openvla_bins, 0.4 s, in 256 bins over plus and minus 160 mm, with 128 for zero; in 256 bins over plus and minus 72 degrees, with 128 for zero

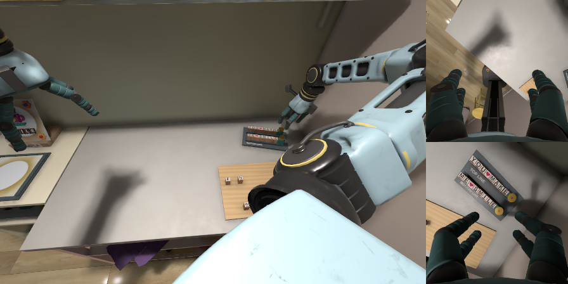R 327 -90 715, -8 55 83, 84 -41 35, 57, tips 18 -37 131, 19 37 131, -19 37 131, -19 -37 131. L -320 -41 342, 0 65 76, 68 -56 48, 112, tips 19 66 131, 19 -66 131, -19 -66 131, -19 66 131. Base. Camera 1457, 0 -65 -76

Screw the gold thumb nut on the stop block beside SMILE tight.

done
